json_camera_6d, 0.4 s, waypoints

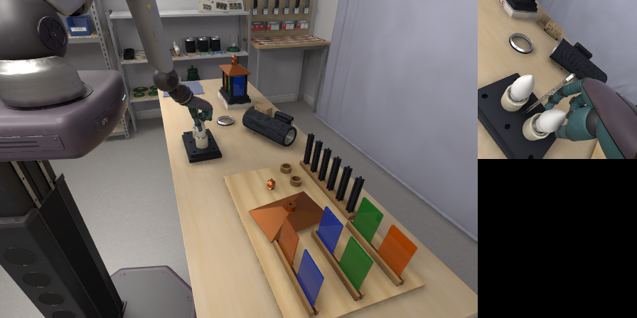R -143 -127 989, 1 81 59, 76 -38 52, 5, tips -2 34 125, 32 62 125, 7 45 70, -10 42 61, -22 41 56. Base. Camera 578, 1 -83 -56
{"arm": {"position": [-0.143, -0.127, 0.989], "rotation": [-0.646, -0.446, 0.620, 0.764, -0.384, 0.519], "gripper": 0.005, "thumb": [-0.002, 0.034, 0.125], "index": [0.032, 0.062, 0.125], "middle": [0.007, 0.045, 0.070], "ring": [-0.010, 0.042, 0.061], "little": [-0.022, 0.041, 0.056]}, "base": [0.000, 0.000, 0.000]}

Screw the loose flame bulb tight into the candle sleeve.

{"arm": {"position": [-0.143, -0.127, 0.988], "rotation": [-0.646, -0.446, 0.620, 0.763, -0.384, 0.520], "gripper": 0.000, "thumb": [0.007, 0.038, 0.124], "index": [0.024, 0.057, 0.123], "middle": [0.007, 0.045, 0.069], "ring": [-0.010, 0.042, 0.061], "little": [-0.021, 0.041, 0.055]}, "base": [-0.001, 0.000, 0.000]}
